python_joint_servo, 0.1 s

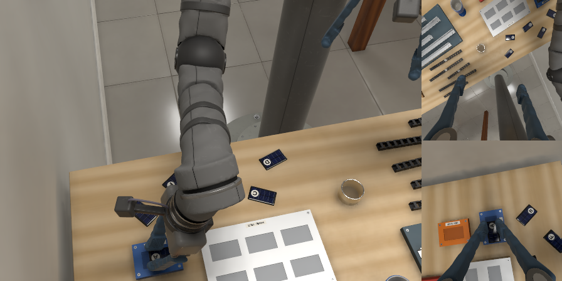R joints 40 6 -7 74 113 139 21, 638 -338 29, 9 -36 -93, -97 -23 0, 19. L joints 109 19 -90 111 -106 108 -150, 395 -1 285, 0 0 -100, -46 -89 0, 124. Camera 876 -246 766, -54 0 -84, -2 100 1
right.servo_j([0.700, 0.098, -0.121, 1.291, 1.979, 2.427, 0.359])
right.gripper.move(0.019)
left.servo_j([1.898, 0.335, -1.577, 1.945, -1.849, 1.885, -2.610])
left.gripper.move(0.124)

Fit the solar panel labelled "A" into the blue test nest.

right.servo_j([0.701, 0.104, -0.104, 1.277, 1.997, 2.395, 0.366])
right.gripper.move(0.023)
left.servo_j([1.898, 0.334, -1.578, 1.944, -1.849, 1.885, -2.611])
